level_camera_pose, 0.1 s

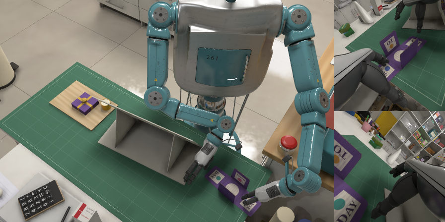R 112 1118 574, -26 93 -28, -63 -38 -68, 96, tips 15 -13 123, 21 106 124, 4 106 125. L 337 1128 503, -3 93 37, 90 -14 41, 96, tips 15 12 123, 21 -106 124, 4 -106 125. Base. Camera 1916, 0 78 62, 100 1 0
R528779394474593472437462432096t500500500i500500500m500500500 L584782376497593537590486541096t500500500i500500500m500500500 B500500500

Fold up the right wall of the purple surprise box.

R529782393474593472437462432096 L584785376494591541589486544096
